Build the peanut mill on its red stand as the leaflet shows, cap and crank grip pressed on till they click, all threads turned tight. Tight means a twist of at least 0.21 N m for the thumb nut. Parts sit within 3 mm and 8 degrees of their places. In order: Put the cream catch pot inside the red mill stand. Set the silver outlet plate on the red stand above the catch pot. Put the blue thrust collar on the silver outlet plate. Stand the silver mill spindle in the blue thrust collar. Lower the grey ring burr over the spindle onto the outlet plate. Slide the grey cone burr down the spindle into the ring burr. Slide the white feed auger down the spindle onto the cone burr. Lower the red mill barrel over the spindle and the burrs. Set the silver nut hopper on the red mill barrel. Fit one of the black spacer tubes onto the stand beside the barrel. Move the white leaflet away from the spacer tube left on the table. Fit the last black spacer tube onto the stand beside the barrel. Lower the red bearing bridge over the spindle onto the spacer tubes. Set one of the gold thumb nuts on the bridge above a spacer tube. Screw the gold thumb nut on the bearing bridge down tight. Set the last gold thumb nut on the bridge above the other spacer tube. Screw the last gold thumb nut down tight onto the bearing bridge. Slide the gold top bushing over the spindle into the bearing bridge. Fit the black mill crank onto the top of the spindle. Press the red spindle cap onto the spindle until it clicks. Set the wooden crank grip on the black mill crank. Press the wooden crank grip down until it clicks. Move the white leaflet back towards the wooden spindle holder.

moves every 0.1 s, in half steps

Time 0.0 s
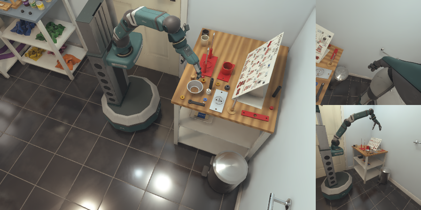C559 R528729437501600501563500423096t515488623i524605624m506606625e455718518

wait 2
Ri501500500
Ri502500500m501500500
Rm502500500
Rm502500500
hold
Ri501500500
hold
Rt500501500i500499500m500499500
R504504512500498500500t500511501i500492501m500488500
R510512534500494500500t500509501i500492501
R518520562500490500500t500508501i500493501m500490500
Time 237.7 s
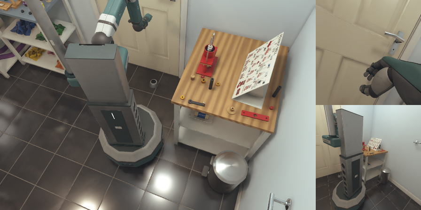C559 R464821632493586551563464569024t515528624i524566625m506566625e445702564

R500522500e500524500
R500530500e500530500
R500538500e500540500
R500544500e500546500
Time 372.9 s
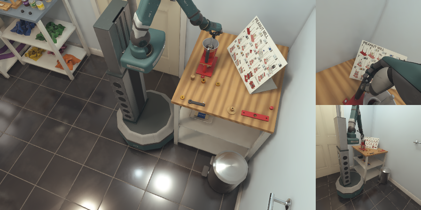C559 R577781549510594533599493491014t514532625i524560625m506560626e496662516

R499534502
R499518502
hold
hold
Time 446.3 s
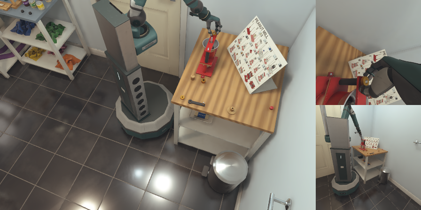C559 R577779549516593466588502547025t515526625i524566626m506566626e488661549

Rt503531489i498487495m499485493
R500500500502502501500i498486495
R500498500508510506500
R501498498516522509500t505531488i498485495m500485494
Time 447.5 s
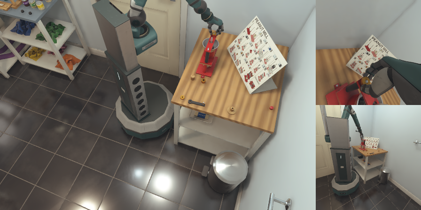C559 R577779549499600498600501500020t513529624i524563625m507565625e489661548

R499500494514520500500
hold
R500500497502502501500
Rt509539481
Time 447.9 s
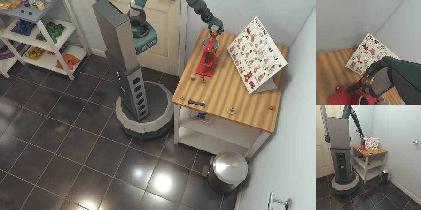C559 R577779549498600502600502494020t513529624i524563625m507565625e489661548

R500500497502502501500
R500500497508512499500
R498500496517524497500
R499500494521532498500
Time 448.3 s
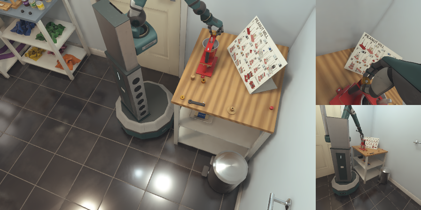C559 R577779549500600510599501483020t514529624i524563625m507565625e489661547

R497500493522534496500
R497500493523532495500
R497502493522532493500
R496502495523532492500
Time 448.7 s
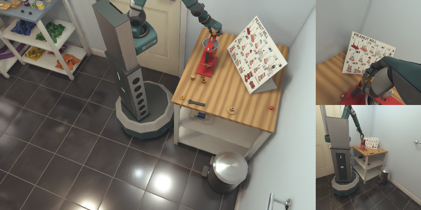C559 R577779549508597524593501462020t513529624i525563625m506565624e489661547

R496502495523530492500
R498502496513520495500t511538481i496483493
R500502497506508499500
hold
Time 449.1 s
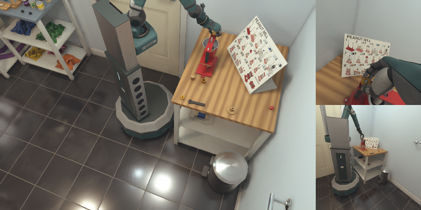C559 R577779549515594531588501452020t512529624i524563625m506565624e488661547

hold
Rt507521493i498491497m499489496
Rt499500500i501500500m500499500
Rt500498500i500502500m500502500
Rt500497500i500504500m500504500
Rt502490499i500511500m500511500
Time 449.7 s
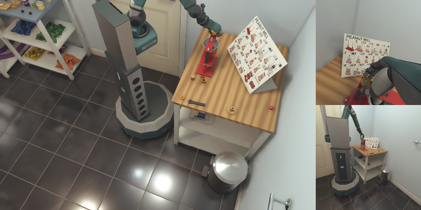C559 R577779548515594531588502452025t511526624i525565625m506567624e488661547

Rt503487500i500515500m500516501
Rt503491500i499511500m500517501
Rt502497501i499504500m500504501
Rm500497500
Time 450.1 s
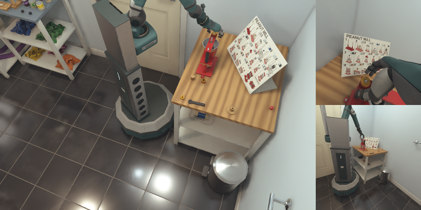C559 R577779548515594531588502452050t514515624i524578625m506583625e488661547

hold
R500500500497496500500m500497500
R500500503489486502500
R502498504483478503500
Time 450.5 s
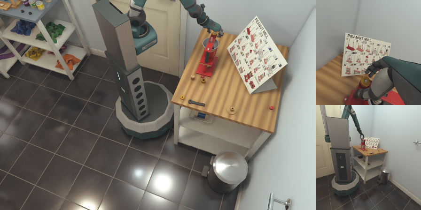C559 R577779548513595529589501455047t515516625i524578625m506578625e488661547

R502498504479474505500
R502500501479472505500
R500500503479472505500
R502500504479472505500
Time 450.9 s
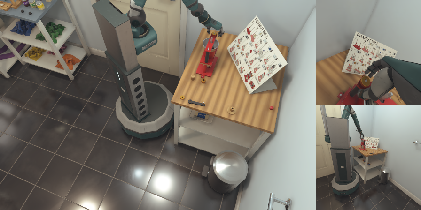C559 R577779548505599516596499473047t515516625i524578625m506577625e489661547

R502498504479470505500
R502500504479472505500
R500500503482474504500
R501500513488480504500
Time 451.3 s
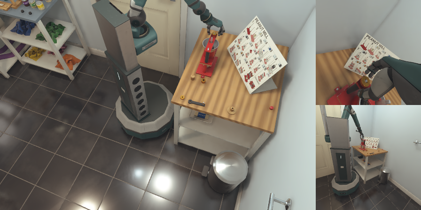C559 R577779548500600502600500493047t515516625i524578625m506577625e489661547

R500498532494484501500
R489498536498490499500
R475498521
R472498502
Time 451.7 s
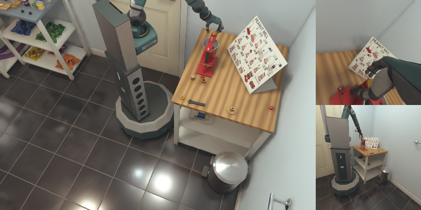C559 R575779554500600500600500501047t515516625i524578625m506577625e487661549

R486498485502504501500
R496500478502506501500
R496502478502506501500m500495499
R493502478500504500500m500494499
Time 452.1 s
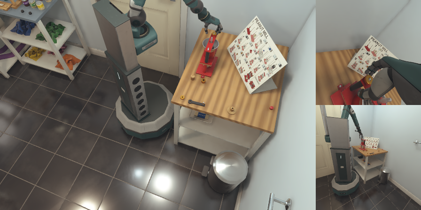C559 R573779551500600500600500498049t515516625i524578625m507582626e486660548

R494500481500504500500m499492499
R496500478499506502500m498490498
R497502473500506503500m499490498
R494502471499508502500i498497500m499491498
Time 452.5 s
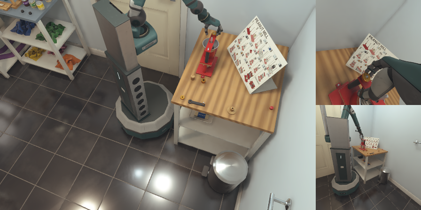C559 R573779548500600500600500496049t515516625i525581625m506578625e486660547

R486502471500508500500i498495500m500493499
R495500477i497492500m500501501
R519500487i498490500m500504501
R532500518500494500500i499490500m500505501
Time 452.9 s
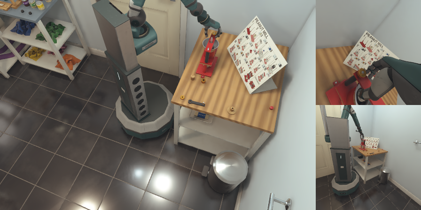C559 R574779543500600500600500492045t515516625i523578626m506574625e486660546

R526502560500486500500i500496500
R503500568500484500500i501502500
R478498541500490500500
R473498508500498500500i501503500
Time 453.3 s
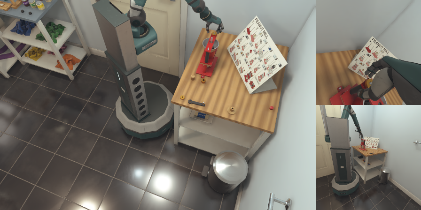C559 R575779553500600500600500501045t515516625i524576626m506577625e487661549

R485500487500504500500
R497502480500506500500
R495502479500506500500m500495499
R493500478500506500500m500494499
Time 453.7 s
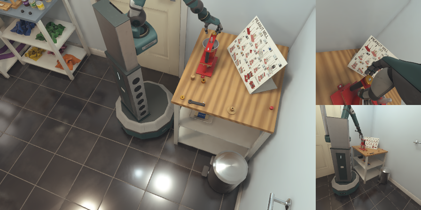C559 R573779551500600500600500499049t515516625i524577626m507582626e486660548

R493500478m499493499
R496502478500506503500m499490499
R497502476500506503500m499490498
R495502469500506500500i497497500
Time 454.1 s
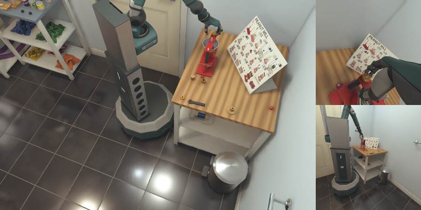C559 R573779548500600500600500496049t515516625i526581626m507579626e486660547

R486500468500506500500i497495499m499492498
R495500477500506500500i497493499m500499500
R518500488i499492499m500504501
R532502518500496500500i499492499
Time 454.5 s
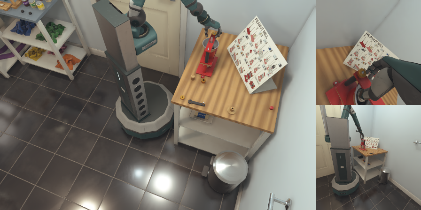C559 R574779544500600500600500492044t515516625i523577625m506573625e486660546

R526502557499486502500i500497500m500504501
R501500567500484500500i501501500
R477498543500490500500i501503501
R473498508500498500500
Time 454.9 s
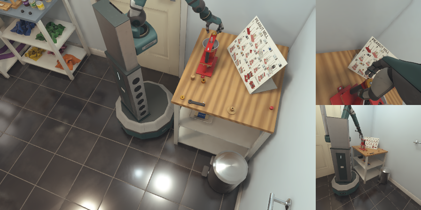C559 R575779553500600500600500501045t515516625i523576625m506577626e487661549

R486500488500502500500
R497502480500506500500m500497499
R496502478500506500500m500495499
R493500478500506500500m500494499
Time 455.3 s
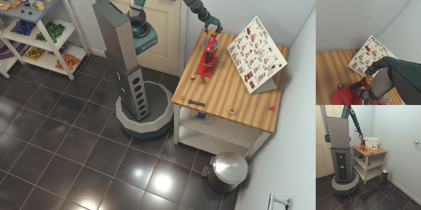C559 R573779551500600500600500499049t515516625i523577626m507582626e486660548

R492500480
R495500479500506500500m499491498
R499500474502506501500m499490498
R493502468500508503500i498497499m499490498
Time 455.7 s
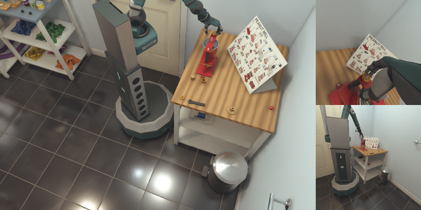C559 R573779548500600500600500496049t515516625i525581626m507579625e486660547

R485502470499506502500i499495499
R495500477500506500500i498492499m500501500
R521500488500502500500i499491499m500504501
R531502495i499490499m500505501
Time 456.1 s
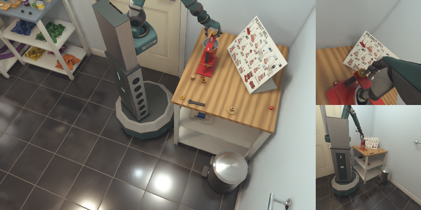C559 R574779544500600500600500492045t515516625i523577625m506574625e486660546

R521502498i500496500
Ri500502501
R500498500
hold
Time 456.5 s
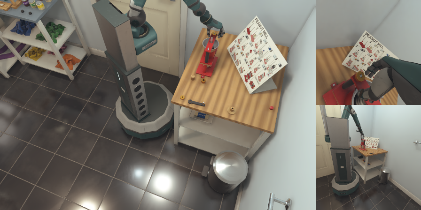C559 R576779543500600500600500492046t515516625i523576625m506577625e488661546

R502500511500498500500
R504502530500492500500
R503502534494486501500t500506500i501495500m500495500
R503502524488478504500
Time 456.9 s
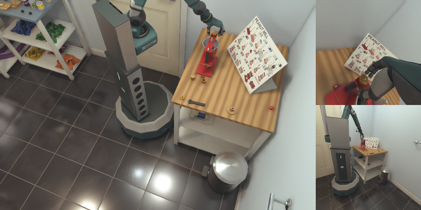C559 R577779548500600499600500498044t515517625i523576626m506577625e489661547

R502500511483472503500
R500500507480470501500t501507498i499496499m500497499
R498500506480470498500t500501500i499500500m500499500
R498500506479470495500t500499500i500501500
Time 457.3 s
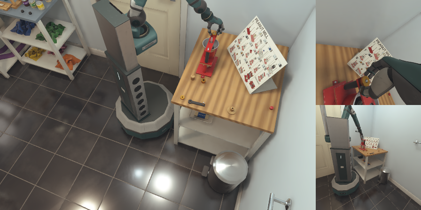C559 R577779549500599485598502518031t515525624i523570625m506572625e489661548

R498500503479470495500
R498500503480470493500
R497500505479472492500
R497502505480472491500
